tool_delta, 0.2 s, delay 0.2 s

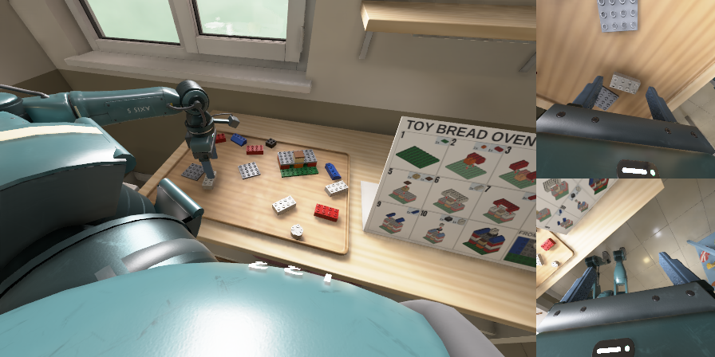R 438 166 33, 0 100 0, 77 0 -64, 110. L -171 415 435, 1 100 0, 7 0 -100, 76. Base. Head 40 48. Camera 495, 0 74 67, 100 0 0

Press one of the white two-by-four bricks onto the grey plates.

R500500500 L480503523499500513500
